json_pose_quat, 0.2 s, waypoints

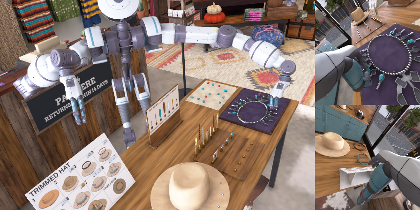R 720 -325 388, 0 0 -100, 100 0 0, 119, tips 21 -14 152, 30 130 154, 6 130 155. L 633 791 38, 0 -1 -100, -63 78 -1, 2, tips 24 -42 133, 27 -74 136, 9 -55 84. Base. Camera 1797 -196 1067, -81 17 -56, 27 96 -10
{"right": {"position": [0.720, -0.325, 0.388], "rotation": [0.000, 0.707, 0.707, -0.001], "gripper": 0.119, "thumb": [0.021, -0.014, 0.152], "index": [0.030, 0.130, 0.154], "middle": [0.006, 0.130, 0.155]}, "left": {"position": [0.633, 0.791, 0.038], "rotation": [0.001, -0.335, 0.942, -0.004], "gripper": 0.002, "thumb": [0.024, -0.042, 0.133], "index": [0.027, -0.074, 0.136], "middle": [0.009, -0.055, 0.084]}, "base": [0.000, 0.000, 0.000]}

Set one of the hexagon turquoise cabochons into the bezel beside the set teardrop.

{"left": {"position": [0.632, 0.792, 0.038], "rotation": [0.002, -0.336, 0.942, 0.000], "gripper": 0.000, "thumb": [0.024, -0.043, 0.132], "index": [0.027, -0.071, 0.135]}}
